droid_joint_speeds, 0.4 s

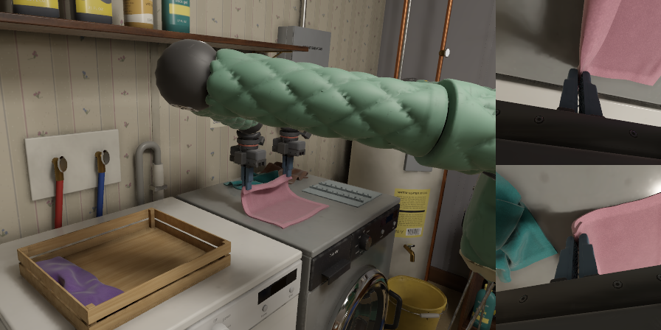R joints 94 36 -101 103 -89 81 -24, 772 -99 86, -1 0 -100, -100 -1 1, 4. L joints 102 36 -111 103 96 -74 -25, 771 116 87, -1 0 -100, -100 -1 1, 4. Torso joints 653. Base. Camera 36 944 449, 64 -72 -26, -74 -67 4

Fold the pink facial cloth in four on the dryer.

[0.00, 0.05, 0.01, 0.15, 0.07, 0.05, 0.10, 0.96, 0.02, 0.07, 0.00, 0.15, 0.08, -0.03, 0.07, 0.96, -0.001, 0.000, 0.000, 0.000]
